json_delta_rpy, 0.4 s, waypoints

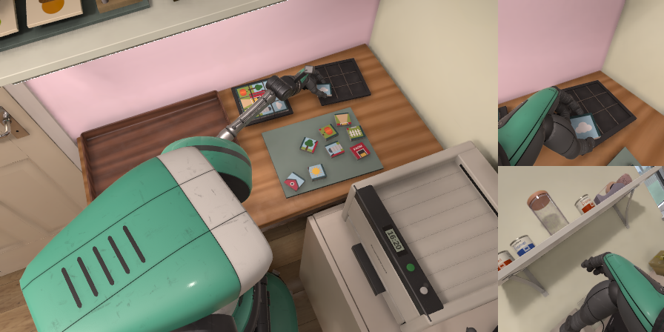R 518 -148 379, 60 78 -15, 79 -56 26, 96, tips 15 -12 123, 21 106 124, 4 106 125, -13 107 122, -28 104 102. L 360 692 62, 71 -4 -70, -6 -100 0, 28, tips 15 -17 125, 16 -74 125, 6 -45 63, -10 -43 56, -22 -42 51. Base. Camera 152 -181 1096, -4 50 -87, 100 -4 -7

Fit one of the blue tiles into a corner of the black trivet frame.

{"right": {"position": {"x": 0.0, "y": -0.1, "z": -0.1}, "thumb": {"thumb_x": -0.1, "thumb_y": 0.0, "thumb_z": 0.0}}, "left": {"position": {"x": 65.6, "y": 80.9, "z": -6.9}, "rotation": {"roll": 0.2, "pitch": 0.0, "yaw": 8.4}, "grip": 0.13, "thumb": {"thumb_x": 1.6, "thumb_y": -14.4, "thumb_z": -2.1}, "index": {"index_x": 1.0, "index_y": 13.0, "index_z": -2.3}, "middle": {"middle_x": 0.0, "middle_y": 0.4, "middle_z": 0.3}, "ring": {"ring_x": -0.4, "ring_y": 0.4, "ring_z": -0.1}, "little": {"little_x": 0.7, "little_y": 0.8, "little_z": 0.7}}, "base": {"forward": 0.0, "left": -0.1, "turn_left": 0.0}}
